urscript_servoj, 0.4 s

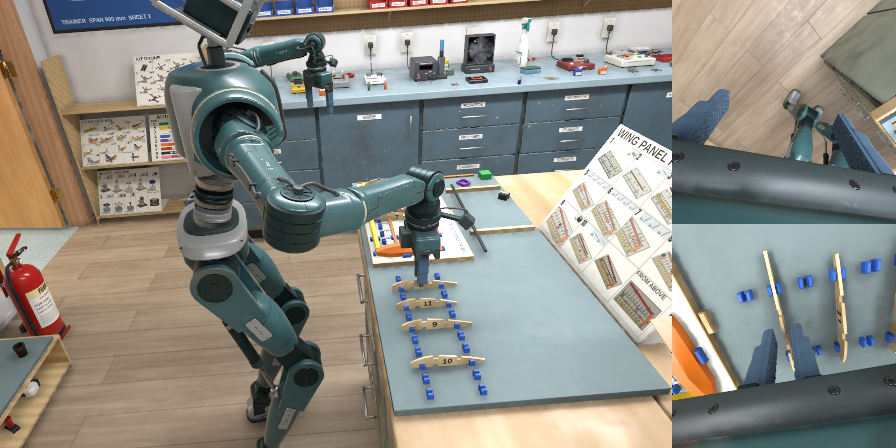R joints 55 80 -67 113 -100 82 42, 375 -390 51, 0 0 -100, -17 -99 0, 17. L joints 95 93 -83 115 -86 101 -134, 332 445 193, 0 1 -100, 40 -92 -1, 110. Torso joints 426. Base. Camera 60 -1142 637, 16 86 -49, 97 -22 -6
servoj([0.9622, 1.3963, -1.1713, 1.9663, -1.7431, 1.4241, 0.7334]) # right
rq_move(216) # right
servoj([1.6548, 1.6235, -1.4498, 2.0152, -1.4941, 1.7599, -2.3352]) # left
rq_move(0) # left
set_torso([0.426])
set_base([0.000, 0.000, 0.0000])

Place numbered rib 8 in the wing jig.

servoj([0.9398, 1.3856, -1.1847, 1.9541, -1.7642, 1.3940, 0.7438]) # right
